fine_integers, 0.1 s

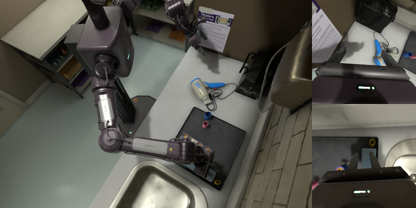R 580 -564 989, 46 -18 -87, -37 -93 0, 34. L 553 88 1151, 64 -4 -77, -6 -100 0, 110. Base. Camera 428 -661 1907, -15 44 -89, 99 8 -12
57959,-56350,98887,28955,-5618,7664,3435,55334,8773,115108,29329,-904,10688,11000,0,0,0

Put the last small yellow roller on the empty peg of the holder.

60828,-60390,98056,28389,-6800,7624,3435,55349,8773,115106,29334,-908,10681,11000,5,1,2
